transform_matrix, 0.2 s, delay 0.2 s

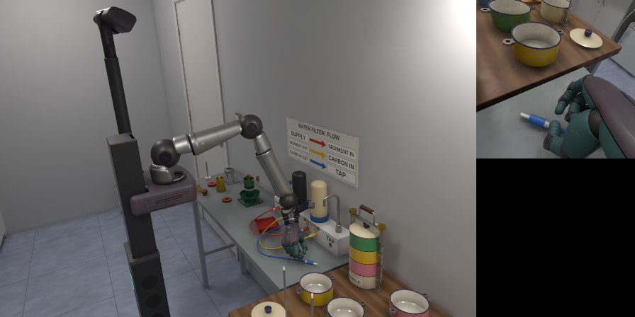R 475 -318 848, 25 -33 -91, -80 -61 0, 2, tips 18 35 105, 19 60 106, 6 43 73, -10 41 65, -22 39 59. Base. Camera -213 -1380 1701, 37 87 -32, 91 -41 -9
matrix: 0.551 -0.796 0.250 0.475 -0.725 -0.605 -0.330 -0.318 0.414 0.001 -0.910 0.848; gripper: 0.002; thumb: 0.018 0.035 0.105; index: 0.019 0.060 0.106; middle: 0.006 0.043 0.073; ring: -0.010 0.041 0.065; little: -0.022 0.039 0.059
base: 0.000 0.000 0.000

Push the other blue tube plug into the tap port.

matrix: 0.551 -0.796 0.252 0.480 -0.724 -0.606 -0.330 -0.324 0.415 0.000 -0.910 0.817; gripper: 0.007; thumb: 0.018 0.031 0.107; index: 0.018 0.063 0.108; middle: 0.006 0.043 0.074; ring: -0.010 0.041 0.066; little: -0.021 0.039 0.060
